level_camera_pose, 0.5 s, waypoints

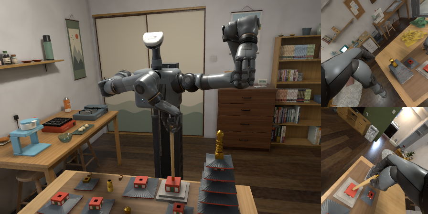R 33 349 867, -1 100 2, 99 1 -16, 4, tips 16 35 123, 24 58 125, 6 54 122, -13 41 62. L 291 137 795, -1 100 0, 34 0 94, 96, tips 17 13 122, 29 -106 123, 6 -107 125, -18 -107 121. Base. Camera 681, -1 28 96, 100 4 0
R508587467499600502599501484004t500500500i500500500m500500500r500500500 L573534449499600500534500594096t500500500i500500500m500500500r500500500 B500500500

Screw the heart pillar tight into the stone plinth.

R509587467500600501547501412000t503507498i499494498m500501500r500501496
